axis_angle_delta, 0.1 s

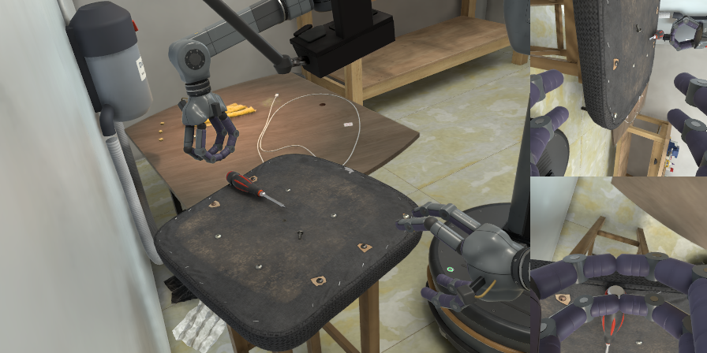R 643 -597 249, 6 14 -99, -99 -9 -7, 0, tips 23 -10 156, 22 6 156, -22 8 156, -22 -8 156. L 662 6 272, -11 -90 -42, -5 -42 91, 114, tips 22 67 176, 22 -67 176, -22 -67 176, -22 67 176. Camera 1243 319 873, -53 -65 -54, -71 69 -14

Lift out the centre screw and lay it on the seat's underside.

right position: 0.0 -0.2 -2.9; rotation: -0.15 0.41 -0.90 6.7; thumb: 0.0 0.1 -0.1; index: 0.0 -0.2 -0.2; middle: 0.0 -0.2 -0.1; ring: 0.0 0.2 -0.1
left position: 0.0 0.0 0.0; rotation: -0.78 0.46 -0.41 0.1; gripper: 11.5; thumb: 0.0 0.0 0.0; index: 0.0 0.0 0.0; middle: 0.0 0.0 0.0; ring: 0.0 0.0 0.0
